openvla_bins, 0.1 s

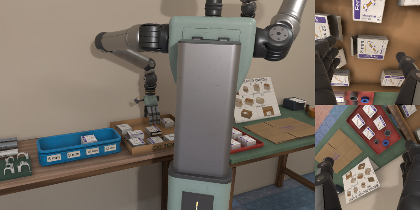R 463 -276 1560, -2 95 30, -98 -8 20, 126, tips 0 -75 145, 23 74 147, 0 74 147, -23 74 147. L -44 78 1674, -2 95 31, -39 -29 87, 109, tips 0 65 145, 23 -62 147, 0 -62 147, -23 -62 147. Base. Camera 1488, 2 -95 -30

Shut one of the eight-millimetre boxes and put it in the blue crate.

128 128 128 128 128 128 255 128 128 128 128 128 128 128 128 128 128 128 128 132 133 132 128 128 128 221 128 128 128 128 128 128 128 128 128 128 128 128 128 128 128
